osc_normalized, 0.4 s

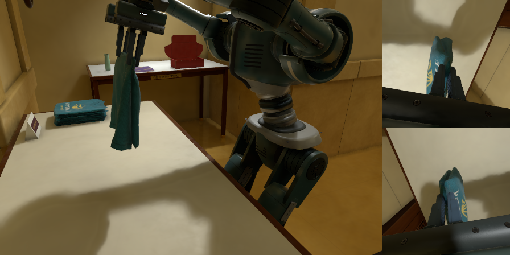R 478 -92 370, 26 -2 -97, -97 2 -26, 7. L 481 67 370, 26 -1 -97, 97 -3 26, 7. Base. Camera 622 743 465, -37 -85 -37, -92 40 -1

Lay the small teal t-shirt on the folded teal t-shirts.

[0.000, 0.000, 0.000, 0.000, 0.000, 0.000, 0.91, 0.000, 0.000, 0.000, 0.000, 0.000, 0.000, 0.90, -0.023, -0.347, -0.006]
